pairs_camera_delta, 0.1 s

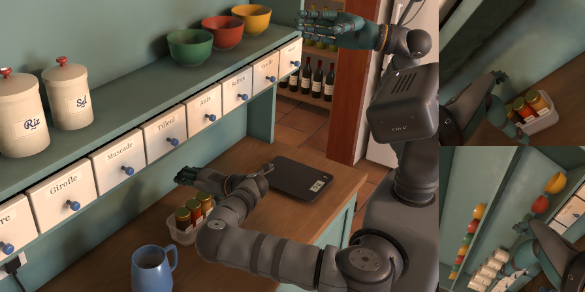R 210 -263 1017, -88 10 -46, -45 -46 77, 96, tips 15 -12 123, 21 106 124, 4 106 125, -13 107 122, -28 104 102. L -50 136 1303, -36 60 71, 71 68 -21, 96, tips 15 27 114, 21 -120 115, 4 -121 116, -12 -121 113, -28 -117 93. Camera 942, -1 -84 -54

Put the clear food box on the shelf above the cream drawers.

R: position x=+0 y=+0 z=+0 rotation rx=+0.1 ry=+0.0 rz=+0.0 | L: position x=+0 y=+1 z=+0 thumb thumb_x=+0 thumb_y=-1 thumb_z=+0 index index_x=+0 index_y=+0 index_z=+0 middle middle_x=+0 middle_y=+1 middle_z=-1 ring ring_x=+0 ring_y=+1 ring_z=+1 little little_x=+0 little_y=+1 little_z=+0
